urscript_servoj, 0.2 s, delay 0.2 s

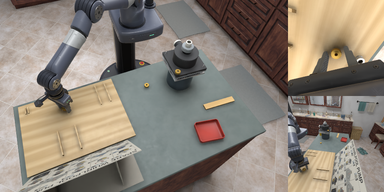R joints 47 77 32 0 71 0, 504 -484 874, 0 0 -100, -74 -68 0, 43. Torso joints 570. Base. Camera 1113 -318 1782, -51 21 -83, 33 94 3
servoj([0.8269, 1.3436, 0.5588, -0.0043, 1.2400, 0.0022])
rq_move(156)
set_torso([0.570])
set_base([0.000, 0.000, 0.0000])

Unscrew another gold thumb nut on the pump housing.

servoj([0.8211, 1.2778, 0.5960, -0.0044, 1.2698, 0.0295])
set_base([0.000, 0.000, 0.0004])
